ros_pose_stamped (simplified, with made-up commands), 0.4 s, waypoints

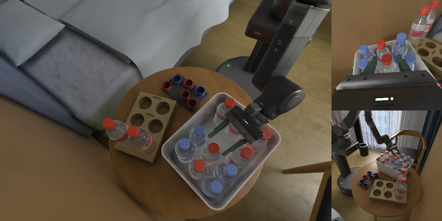R 737 6 898, 78 -37 -50, -43 -90 0, 57. Camera 899 -9 1450, -28 -32 -90, -54 83 -12
pose: {position: {x: 0.7370, y: 0.0062, z: 0.8978}, orientation: {x: 0.846, y: -0.190, z: 0.487, w: 0.107}}
gripper: {position: 0.0574}

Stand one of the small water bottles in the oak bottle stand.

pose: {position: {x: 0.7497, y: 0.0001, z: 0.8773}, orientation: {x: 0.845, y: -0.196, z: 0.485, w: 0.109}}
gripper: {position: 0.0314}
